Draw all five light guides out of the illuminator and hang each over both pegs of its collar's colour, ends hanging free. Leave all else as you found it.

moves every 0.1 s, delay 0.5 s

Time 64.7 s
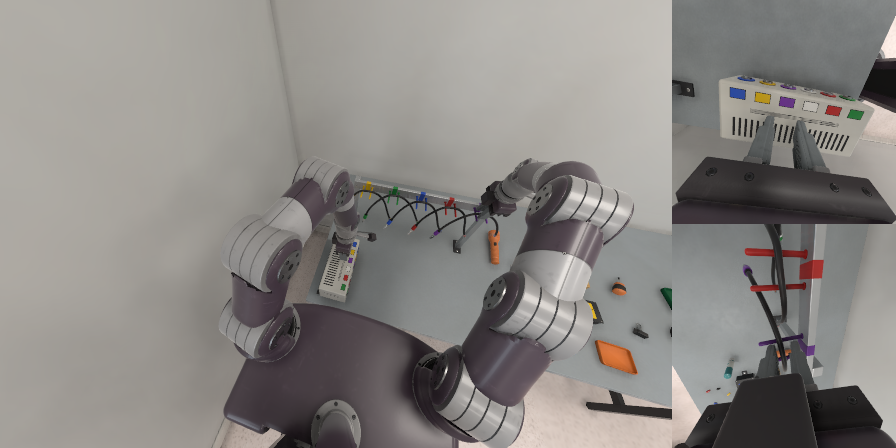C555 R622651367506597523511476596024e586566300 L506696349500600500473500404028e492576323

R492480482496500501500
R487485472495500501500
R483490464495500501500
R480495460494500502500
R479497458
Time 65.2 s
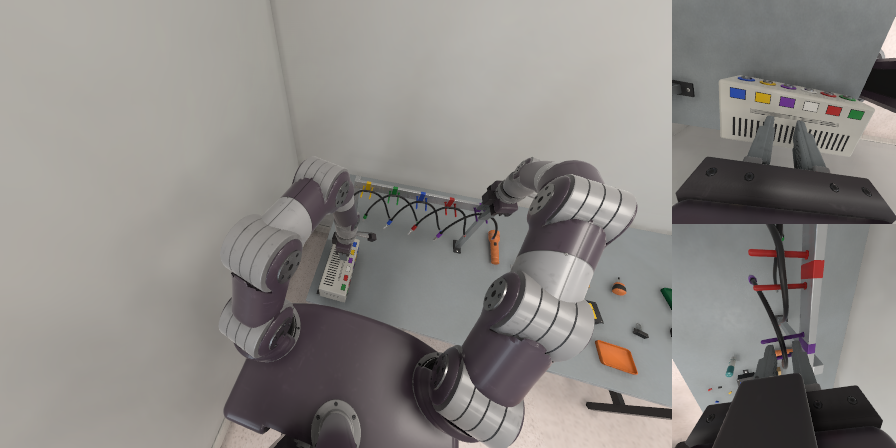C555 R622649365506597523511477597024e586565299 L506696349500600500473500404028e492576323

R480498458
R480498458501500500500
R480497459503500499500
R483497466505500498500
R487498475506500498500
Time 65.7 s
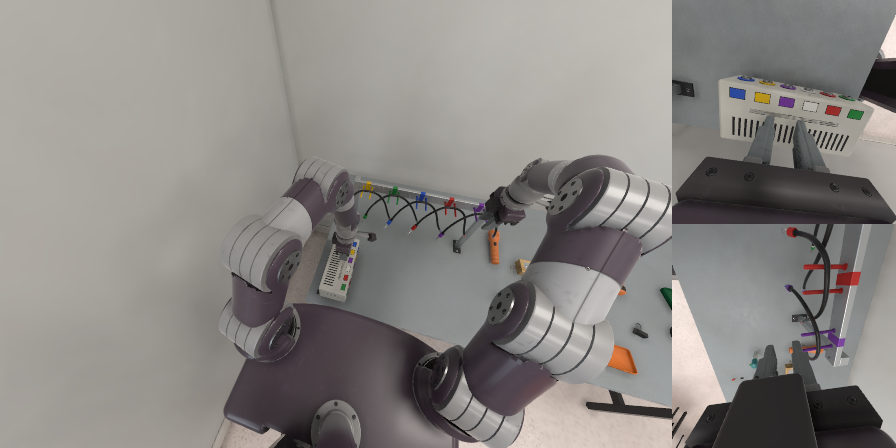C555 R614644349504599514512485598024e581554291 L506696349500600500473500404028e492576323

R493499486504500499500
hold
hold
hold
hold
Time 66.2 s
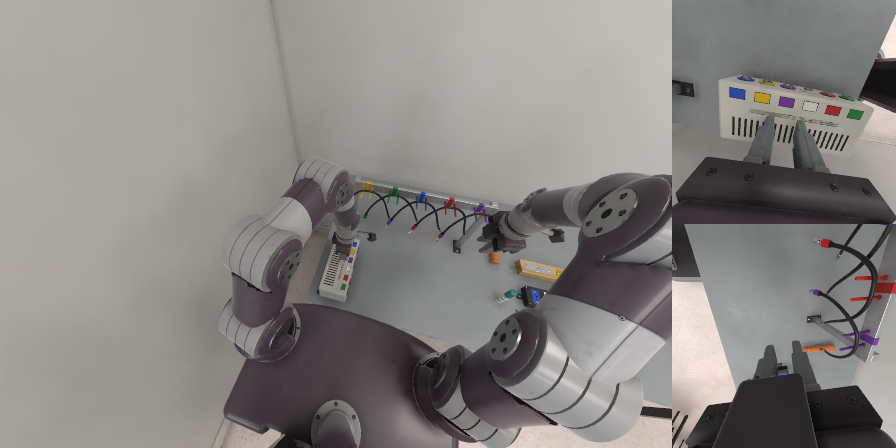C555 R605643329506598521511478597024e573543275 L506696349500600500473500404028e492576324

hold
hold
hold
hold
hold
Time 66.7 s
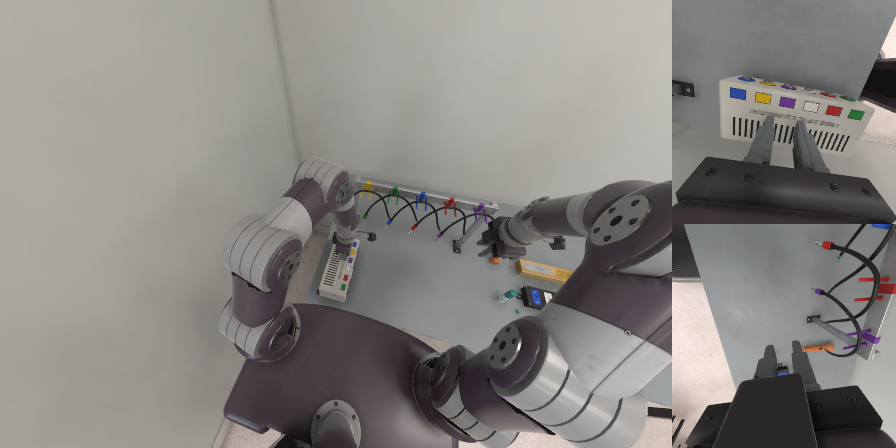C555 R604643327507597523511476597024e571541272 L506696349500600500473500404028e492576323

hold
hold
hold
hold
hold
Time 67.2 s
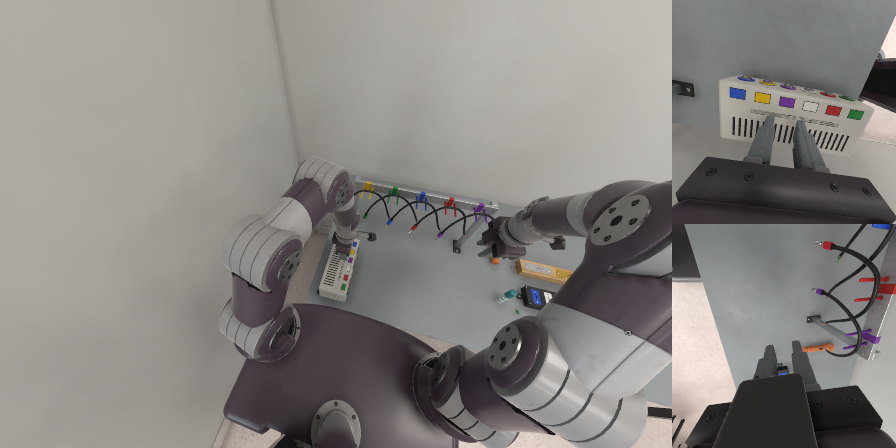C555 R604643327507597523511477597024e571541272 L506696349500600500473500404028e492576323

hold
hold
hold
hold
hold
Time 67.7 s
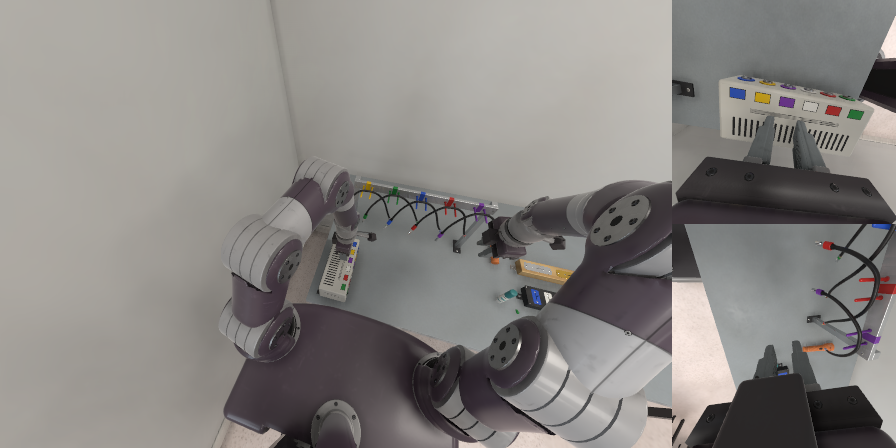C555 R604643327507597523511477597024e571541272 L506696349500600500473500404028e492576324

hold
hold
hold
hold
hold
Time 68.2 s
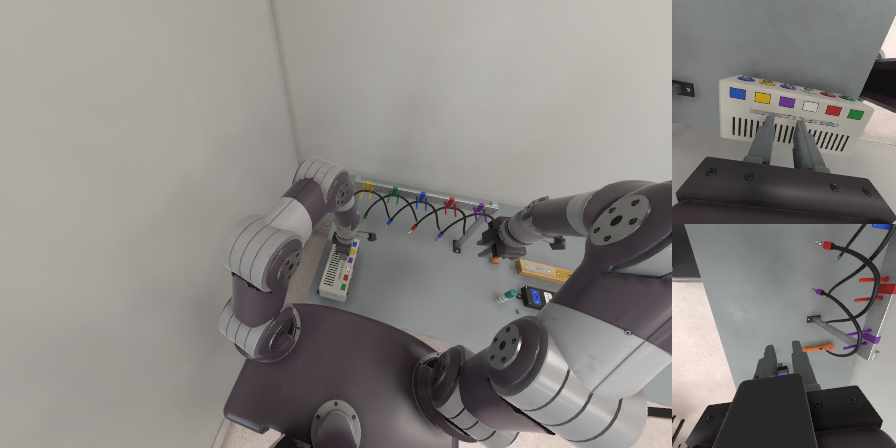C555 R604643327507597523511477597024e571541272 L506696349500600500473500404028e492576324

done
